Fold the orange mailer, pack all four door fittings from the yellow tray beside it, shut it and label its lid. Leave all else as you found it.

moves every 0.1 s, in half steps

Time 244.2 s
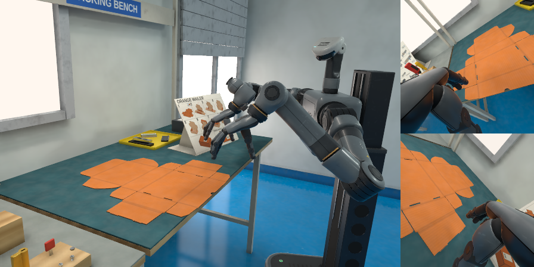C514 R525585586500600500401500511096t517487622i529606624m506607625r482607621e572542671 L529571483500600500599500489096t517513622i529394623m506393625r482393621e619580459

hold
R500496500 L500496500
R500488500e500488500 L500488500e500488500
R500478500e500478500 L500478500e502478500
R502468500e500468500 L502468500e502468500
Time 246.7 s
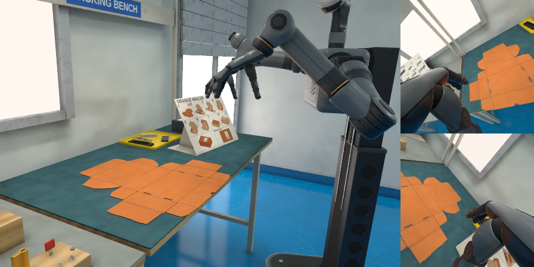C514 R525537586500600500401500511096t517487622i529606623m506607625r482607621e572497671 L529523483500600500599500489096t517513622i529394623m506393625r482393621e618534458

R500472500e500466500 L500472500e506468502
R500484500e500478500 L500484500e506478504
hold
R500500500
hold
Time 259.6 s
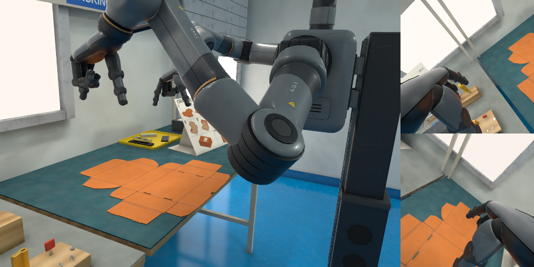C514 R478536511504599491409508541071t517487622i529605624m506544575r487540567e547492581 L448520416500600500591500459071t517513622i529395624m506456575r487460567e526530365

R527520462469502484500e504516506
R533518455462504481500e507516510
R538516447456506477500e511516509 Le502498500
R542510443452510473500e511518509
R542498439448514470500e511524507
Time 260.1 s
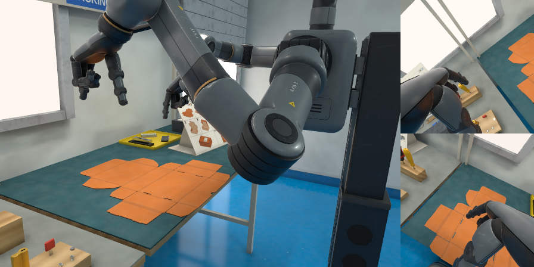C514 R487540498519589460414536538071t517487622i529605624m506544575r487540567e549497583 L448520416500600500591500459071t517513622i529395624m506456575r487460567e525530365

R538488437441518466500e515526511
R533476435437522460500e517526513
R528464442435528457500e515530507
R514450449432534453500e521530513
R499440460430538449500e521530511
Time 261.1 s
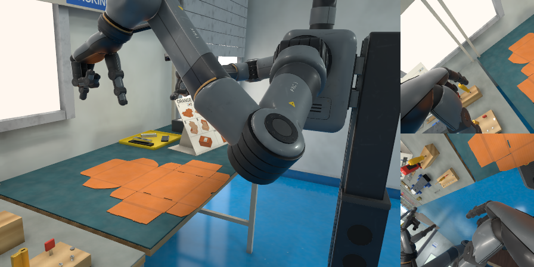C514 R483511478484467407500594466071t517487622i529605624m506544575r487540567e559512588 L448520416500600500591500459071t517513622i529395624m506456575r487460567e526530365

R410456531426558425500e510536495
R415462518428556423500e501540488
R423482518432552419500e495542482
R430504529436550418500e499540484
R438516555442550420500
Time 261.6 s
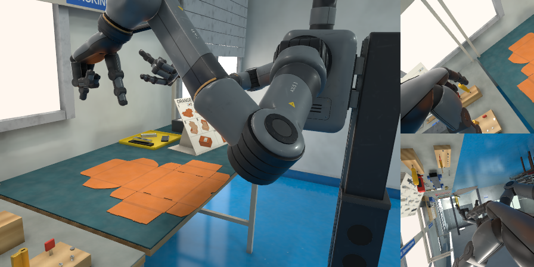C514 R458504487416462461523541412071t517487622i529605624m506544575r487540567e559521585 L448520416500600500591500459071t517513622i529395624m506456575r487460567e526530365

R454526578450548425500e520530499
R470538584457542429500e524526502
R491552575463536429500e526524504
R510560557469528428500e524522502
R527568542473522430500e522520502
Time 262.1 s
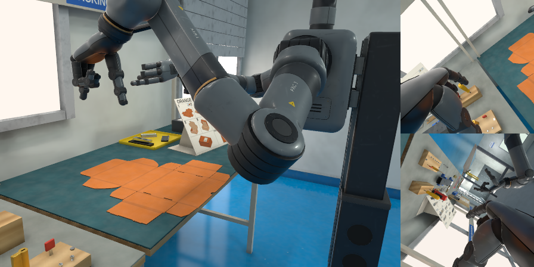C514 R451518508402522500499494400071t517487622i529605624m506544575r487540567e565527586 L448520416500600500591500459071t517513622i529395624m506456575r487460567e526530365

R539580535479518431500e522518502
R543602541483518427500e524514504
R546630553482520423500e527510506
R553646562484522423500e531510508
R561640562489522427500e529508506
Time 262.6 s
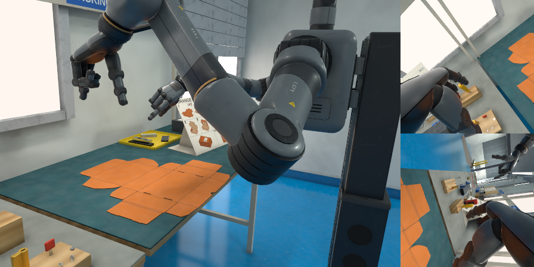C514 R464552522440580505472485405071t517487622i529605624m506544575r487540567e573531587 L448520416500600500591500459071t517513622i529395624m506456575r487460567e526530365

R566622553489520433500e525506506
R567598541490516441500e520504505
R562576532490514451500
R554558524493512458500
R545544519496508468500
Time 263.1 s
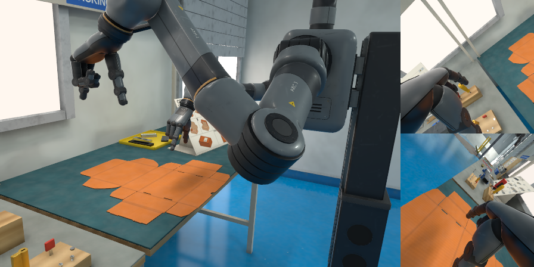C514 R483579532489599502453496412071t517487622i529605624m506544575r487540567e579533589 L448520416500600500591500459071t517513622i529395624m506456575r487460567e526530365

R531526512496504478500
R518514505497504486500
R506506502
hold
hold
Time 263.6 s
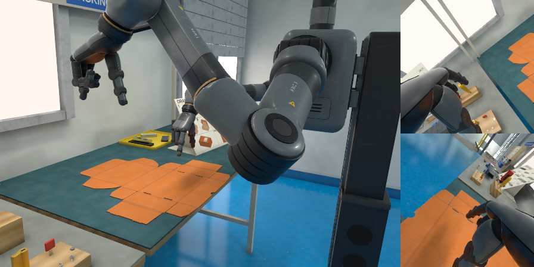C514 R488583534500600500451500413071t517487622i529605624m506544575r487540567e580533589 L448520416500600500591500459071t517513622i529395624m506456575r487460567e526530365

Rt500502501i500498501 L495528536500516500500t500498501i499506502
L487558573502530500500t500493502i499513502
L484570585502534502500t500489502i499515499
L482570586502536502500t500490501i499511496
L484568585502538502500t500489498i499509490
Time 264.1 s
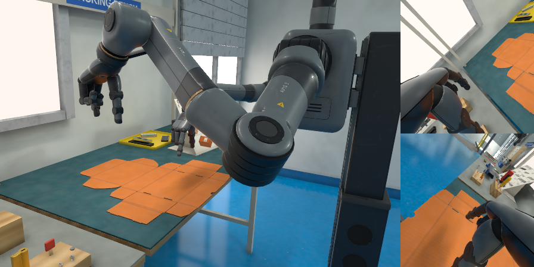C514 R488583534500600500451500413068t517489623i529603624m506544575r487540567e580533589 L444534433500600500578500438052t517502624i527412623m506456575r487460567e522532368

L486568585504536502500t500490493i499511486
L486568583504536502500t500489487i499509489
L484568585504536502500t500489486i500503494
L484570587504536502500t500493495i500500499
L484570587502536502500t500493500i499508497m500500498r500500498
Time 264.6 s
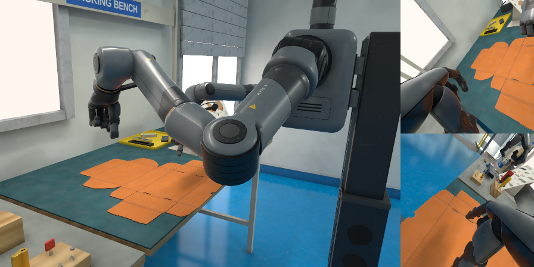C514 R488583534500600500451500413068t517489623i529603624m506544575r487540567e580533589 L440553457500600502552502415029t517485610i527423609m506456575r487460567e513535377

L484568585502536502500t500498498i500501500m500500499r500500499
L484568585504536502500t501497498i500504499m500500499
L486568585504536502500t500504498i500496501m500500501r500500501
L486568587504536502500t500502498
L484568587502536502500
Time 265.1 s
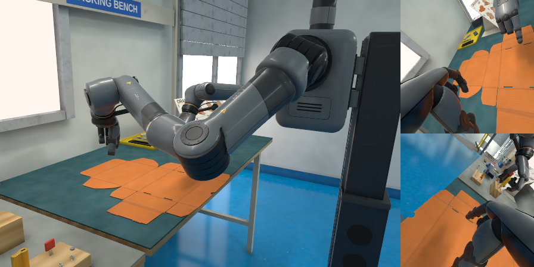C514 R488583534500600500451500413068t517489623i529603624m506544575r487540567e580533589 L436573480500600504521504402027t517484608i527425609m506456575r487460566e502541394

R500502500 L484570585502534502500
R500514500 L486574577504532502500
R502532500 L489582565502528502500
R502562500 L493594543502518502500
R502582500 L497598520
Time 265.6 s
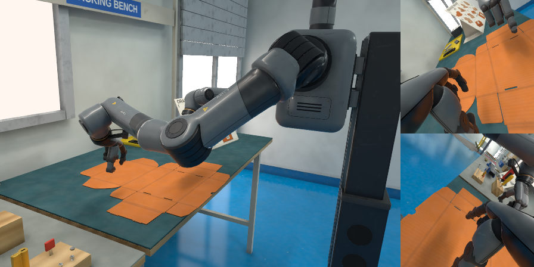C514 R488590534500600500451500413068t517489623i529603624m506544575r487540567e581535587 L432595498501600505494505400028t518484607i527424609m506456575r487460567e495543416

R500556498 L500564506
L500522500500500502500
hold
R502498500
hold
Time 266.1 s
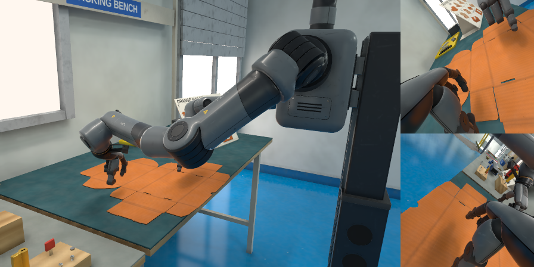C514 R488597534500600500451500413068t517489623i529603624m506544575r487540567e581538586 L432603499500600505493505400028t518484607i527424609m506456575r487460567e496545419

hold
R490544499500498500500 L494528494506498500500
R482582495 L491556489510498499500
R486574495 L493556490508498499500
R494546498 L496538500
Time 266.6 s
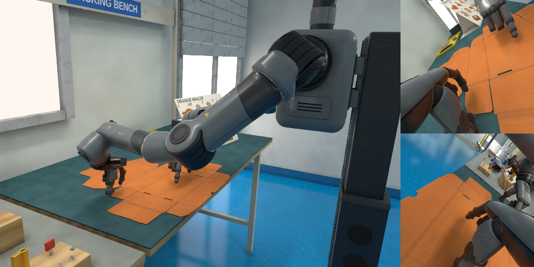C514 R486609533500600500452500413068t517489623i529603624m506544575r487540567e578543581 L431611497501600509494509401028t518484607i527424609m506456575r487460567e497547421

R502532500 L500528504
R502526500 L504524506
R504520502 L502516504
hold
hold
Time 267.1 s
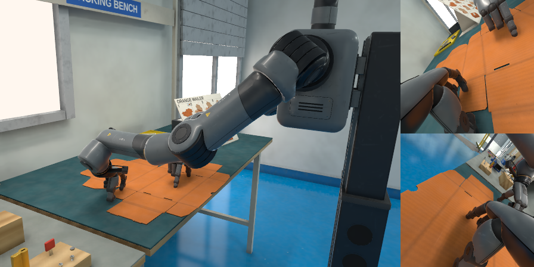C514 R485613533499600499451499413069t517489622i529604624m506544575r487540567e577544580 L431617498500599510494510401028t518484607i527424609m506456575r487460567e497547424

Rt500501500
hold
Rt500502500
Rt500502501
Ri500499500 L496502502
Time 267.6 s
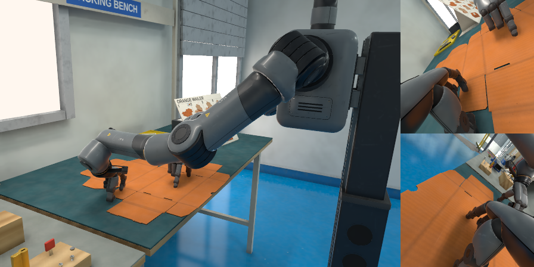C514 R485613533499600499451499413069t517488622i529604624m506544575r487540567e577544580 L431617498500599510494510401028t518484607i527424609m506456575r487460567e497547424

Rt501503501
hold
Ri500498501
hold
Rt501504501
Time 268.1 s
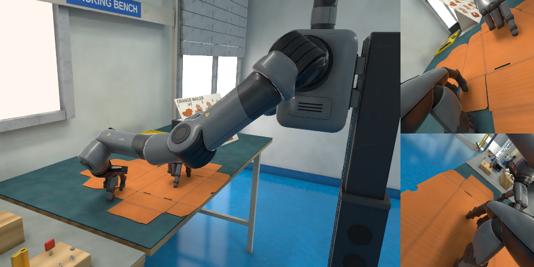C514 R485613533499600499452499413069t517489622i529604624m506544575r487540567e577544580 L431617498500599510494510401028t518484607i527424609m506456575r487460567e497547424

L498504500
Ri500498500 L498508500
L498510500
Rt500504500
Rt501506501i500497501
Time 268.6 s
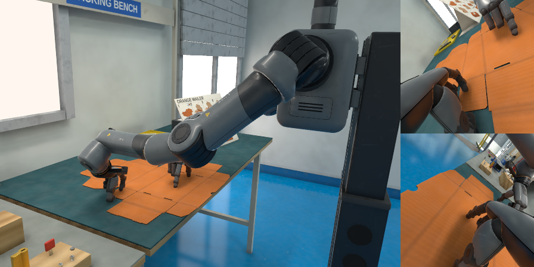C514 R485613533499600499451499413069t517488622i529604624m506544575r487540567e577544580 L431617498500599510494510401027t518483607i527424609m506456575r487460567e497547425

Ri500495501
Rt501507502i500493502 Lt499500501
Ri499491502
Ri499490503 L500508506
Ri499488503 L503506512
Rt501506501i499487503 L505506518
